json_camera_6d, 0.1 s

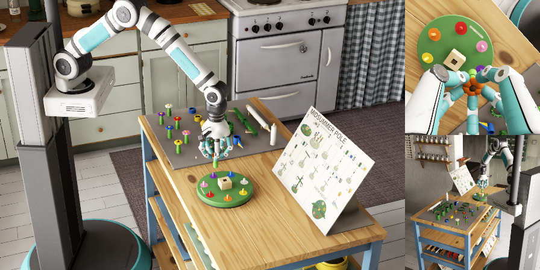R 48 71 2121, 0 86 51, -8 -50 86, 27, tips 0 -21 144, 21 -7 144, 12 18 144, -13 18 145, -20 -7 144. Base. Camera 2073, -1 -86 -50
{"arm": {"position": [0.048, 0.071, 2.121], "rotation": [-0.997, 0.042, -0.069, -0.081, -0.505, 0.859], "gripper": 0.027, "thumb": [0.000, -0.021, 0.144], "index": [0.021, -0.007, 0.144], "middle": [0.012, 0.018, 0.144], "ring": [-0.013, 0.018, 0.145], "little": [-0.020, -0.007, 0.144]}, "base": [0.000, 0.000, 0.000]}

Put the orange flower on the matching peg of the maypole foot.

{"arm": {"position": [0.067, 0.091, 2.077], "rotation": [-0.997, 0.044, -0.068, -0.081, -0.499, 0.863], "gripper": 0.012, "thumb": [0.000, -0.004, 0.134], "index": [-0.004, 0.002, 0.129], "middle": [-0.002, -0.004, 0.128], "ring": [0.002, -0.005, 0.129], "little": [0.004, 0.002, 0.129]}, "base": [0.000, 0.000, 0.000]}
